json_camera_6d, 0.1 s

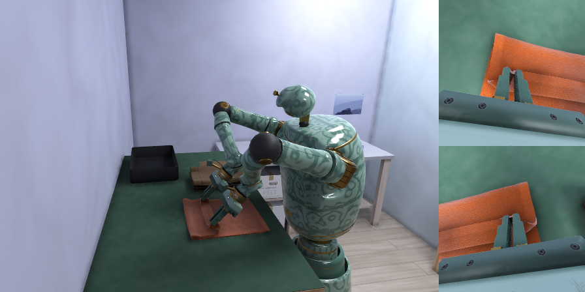R -69 225 1374, -68 73 10, -21 -32 92, 6. L -21 285 1187, -67 73 10, -20 -32 93, 10. Base. Camera 677, 1 -95 -30
{"right": {"position": [-0.069, 0.225, 1.374], "rotation": [-0.707, -0.603, -0.369, -0.208, -0.323, 0.924], "gripper": 0.006}, "left": {"position": [-0.021, 0.285, 1.187], "rotation": [-0.712, -0.602, -0.361, -0.202, -0.317, 0.927], "gripper": 0.010}, "base": [0.000, 0.000, 0.000]}

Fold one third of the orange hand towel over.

{"right": {"position": [-0.070, 0.223, 1.379], "rotation": [-0.710, -0.601, -0.368, -0.207, -0.322, 0.924], "gripper": 0.021}, "left": {"position": [-0.021, 0.287, 1.182], "rotation": [-0.712, -0.603, -0.361, -0.201, -0.317, 0.927], "gripper": 0.021}, "base": [0.000, 0.000, 0.000]}
